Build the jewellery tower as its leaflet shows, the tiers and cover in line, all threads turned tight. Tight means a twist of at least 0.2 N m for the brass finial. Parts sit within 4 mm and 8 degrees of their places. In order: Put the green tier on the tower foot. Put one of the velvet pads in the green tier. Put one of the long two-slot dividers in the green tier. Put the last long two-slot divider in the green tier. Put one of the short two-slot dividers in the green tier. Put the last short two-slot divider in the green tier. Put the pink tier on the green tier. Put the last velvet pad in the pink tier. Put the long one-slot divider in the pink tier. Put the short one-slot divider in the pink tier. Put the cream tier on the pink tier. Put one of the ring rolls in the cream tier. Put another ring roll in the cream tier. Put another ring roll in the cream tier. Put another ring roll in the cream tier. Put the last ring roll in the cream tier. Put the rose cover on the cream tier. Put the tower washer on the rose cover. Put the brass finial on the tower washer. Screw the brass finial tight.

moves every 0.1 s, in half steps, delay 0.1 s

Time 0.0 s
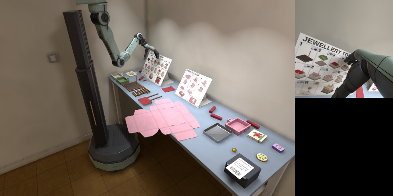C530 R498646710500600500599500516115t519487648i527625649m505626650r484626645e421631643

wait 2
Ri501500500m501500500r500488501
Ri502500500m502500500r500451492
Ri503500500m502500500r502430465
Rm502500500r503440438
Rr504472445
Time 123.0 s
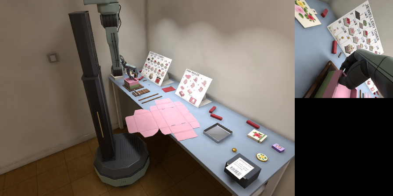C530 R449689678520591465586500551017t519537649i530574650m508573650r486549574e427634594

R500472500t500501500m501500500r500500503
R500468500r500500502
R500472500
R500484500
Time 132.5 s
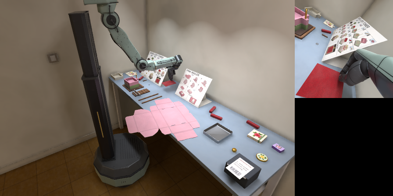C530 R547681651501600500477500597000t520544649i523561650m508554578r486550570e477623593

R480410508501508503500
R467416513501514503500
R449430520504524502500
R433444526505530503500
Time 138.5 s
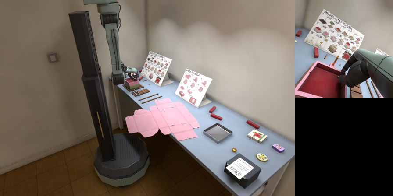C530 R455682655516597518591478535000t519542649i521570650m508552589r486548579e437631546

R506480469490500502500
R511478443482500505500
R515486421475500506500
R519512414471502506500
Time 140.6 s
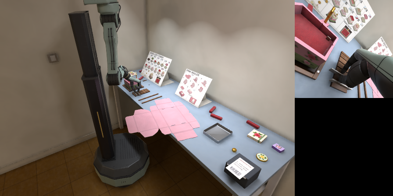C530 R461701624508598481593500538001t519542649i521570650m508552589r486548580e431627535

R500504500499500502500t500502500i500499500
Rt500505500i501496500
hold
Rt500505500i501495500
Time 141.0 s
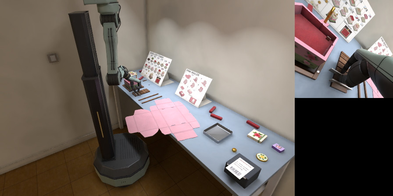C530 R461701624508598481593500537000t520543649i521570650m508552589r486548580e431627535

Rt500505500i501494500
Rt500503500
R498504499t500503499i501495498m500500499r500500499
R499494497t501505498i501493497m500500496r500500496
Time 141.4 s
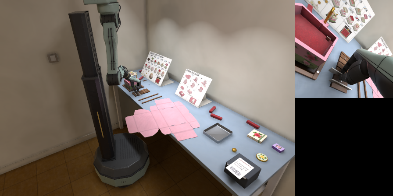C530 R461701624508598481593500537000t519547649i522567652m508552589r486548580e431627535

R499482497
R500472500t501508498i501493498m500500496r500500496
R500472500t501506498i501495499m500500496r500500497
R500482500t501506499r500501497
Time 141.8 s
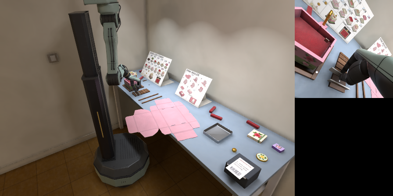C530 R461696623507598481593500538000t519548649i522566651m508553585r486548575e431627534

hold
Rr500501499
hold
hold
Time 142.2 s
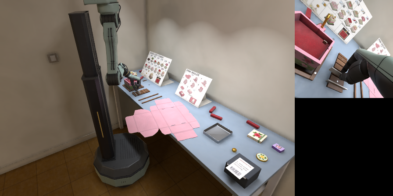C530 R461695623507598481593500538000t519548649i522566651m508553582r486549573e431627534

R500484500
R499462502
R497440505
R493428514501500498500
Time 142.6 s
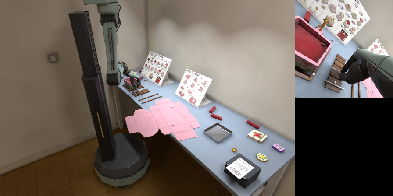C530 R460689624507598481593500538000t519548649i522566651m508553582r486549573e431626533

R481438540502500496500
R468458567501500494500t501506498i501493498
R460478585502500492500t501507498m500500499
R458494593502498492500i501492498m500500498r500501499
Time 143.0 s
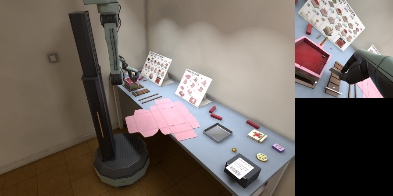C530 R454677637512598483593495538000t519548649i522566651m508553582r486549573e435631547

R457500590503498493500t501508497i501491497m500501498r500501498
R458500589503500493500m500501498r500501498
R461500583503500495500m500501498r500501498
R465502574504500495500i501493498
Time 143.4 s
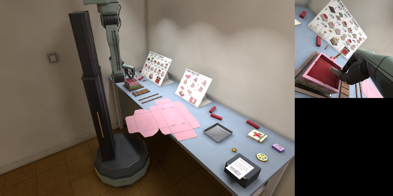C530 R446677656518597485592489538000t519548649i522565651m508554579r486551570e433635568

R476510551
R489516523501498498500
R497512505
R500502500502500501500t501507498
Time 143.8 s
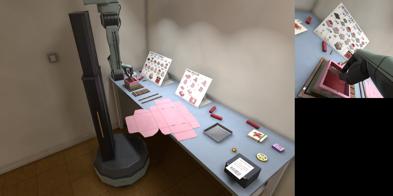C530 R442680664520597486591486538000t519548649i522566651m508554578r486551570e431636574

Rt502505499i501494498m500499501r500499501
Rm500499502r500499502
Ri501495498m500499503
Rt501506498r500499502
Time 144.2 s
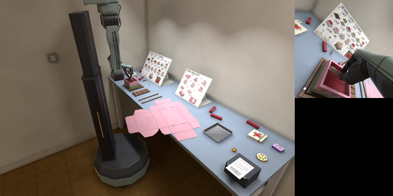C530 R442679664520597486592487538000t520548649i522565651m508553580r486550571e431636574

hold
hold
hold
R500500500500494500500
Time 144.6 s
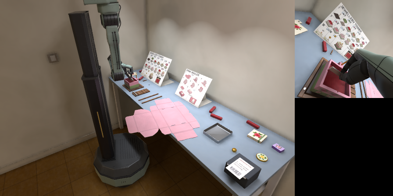C530 R442679664520597487592487538000t520548649i522566651m508553582r486549572e431636574

R500500500499490502500
hold
hold
hold
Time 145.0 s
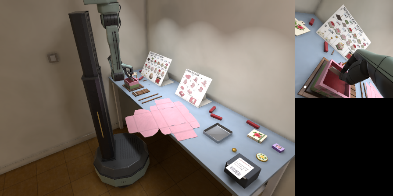C530 R442679664520597487590488542000t520548649i522566651m508553582r486549572e431636573

hold
hold
hold
hold
R500504500501500498500
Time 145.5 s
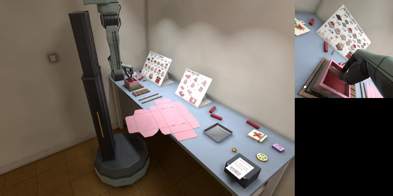C530 R442679664520597487590488542000t520548649i522566651m508553582r486549572e431636573

R500510500
R498514499
R498514499
R500508500
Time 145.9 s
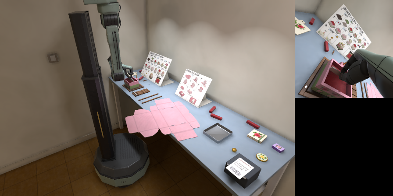C530 R442682664520597487590487542000t520548649i522566651m508553582r486549572e431636573

hold
hold
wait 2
R500510500
R500522500
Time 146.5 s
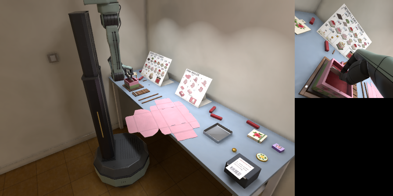C530 R442683664520597487590487542000t520548649i522566651m508553582r486549572e431636572

R500522500
R500516500t501504499i501496499
R500510500t500501500i500499500
Rt500499500i500501500
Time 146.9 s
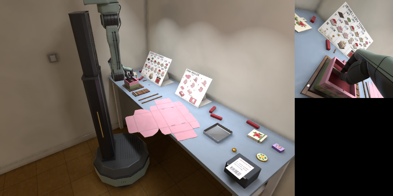C530 R442687664520597487590487542000t520548649i522566651m508553582r486549572e431636572

hold
Rt500499500i500501500
Rt500499500i500501500
Rt500497500i499503500
